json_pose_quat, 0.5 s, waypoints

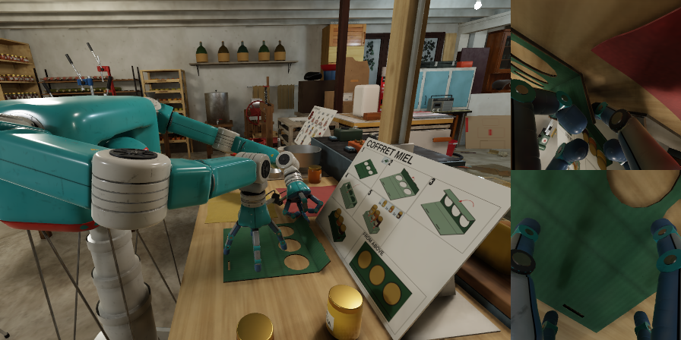R 482 -125 829, 1 -1 -100, 16 -99 1, 126, tips 0 -73 123, 72 0 123, 0 72 123, -72 0 124. L 628 38 820, 25 -73 -64, 0 66 -75, 5, tips 0 0 123, 19 0 91, 0 -19 91, -19 0 91. Base. Camera 540 -684 1219, -9 95 -31, 100 8 -3
{"right": {"position": [0.482, -0.125, 0.829], "rotation": [0.004, 0.997, 0.081, 0.003], "gripper": 0.126, "thumb": [0.000, -0.073, 0.123], "index": [0.072, 0.000, 0.123], "middle": [0.000, 0.072, 0.123], "ring": [-0.072, 0.000, 0.124]}, "left": {"position": [0.628, 0.038, 0.820], "rotation": [0.117, -0.050, 0.904, -0.409], "gripper": 0.005, "thumb": [0.000, 0.000, 0.123], "index": [0.019, 0.000, 0.091], "middle": [0.000, -0.019, 0.091], "ring": [-0.019, 0.000, 0.091]}, "base": [0.000, 0.000, 0.000]}

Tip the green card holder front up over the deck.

{"right": {"position": [0.481, -0.125, 0.797], "rotation": [0.004, 0.997, 0.081, 0.002], "index": [0.073, 0.000, 0.123], "ring": [-0.072, 0.000, 0.123]}, "left": {"position": [0.627, 0.038, 0.820], "thumb": [0.000, -0.001, 0.123], "index": [0.020, 0.000, 0.090], "ring": [-0.020, 0.000, 0.091]}}
